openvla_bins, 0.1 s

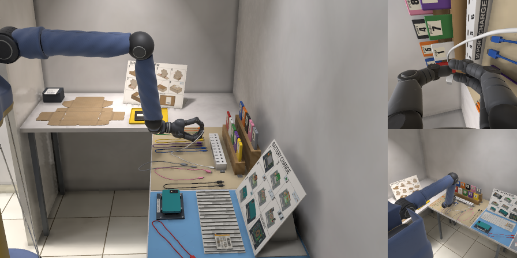R 49 8 2180, 96 8 26, -21 83 52, 0, tips 0 -12 159, 15 2 160, -15 13 161. Base. Camera 1012, 3 -91 -42

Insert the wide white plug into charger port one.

129 126 131 103 128 118 0 128 128 128 128 128 128 128 128 128 128 128 128
